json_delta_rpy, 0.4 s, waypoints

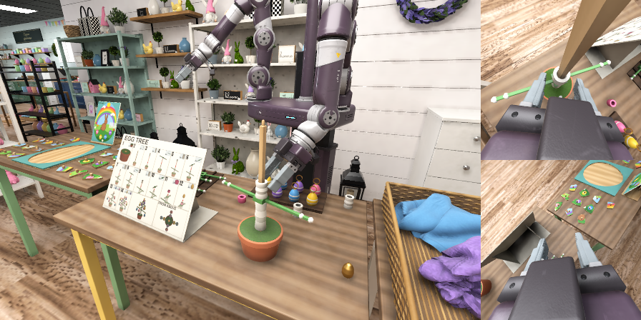R 355 -416 1224, 68 -31 -66, -41 -91 0, 56. L 489 248 982, 62 -28 -73, -40 -91 1, 56. Base. Camera 934 618 1269, -63 -68 -36, -73 68 -1

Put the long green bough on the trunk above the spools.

{"right": {"position": {"x": -1.3, "y": 0.4, "z": 0.5}}, "left": {"position": {"x": -46.7, "y": -6.6, "z": 16.1}, "rotation": {"roll": 0.4, "pitch": 0.6, "yaw": -2.5}, "grip": 0.57}, "base": {"forward": 0.1, "left": 0.1, "turn_left": 0.0}}
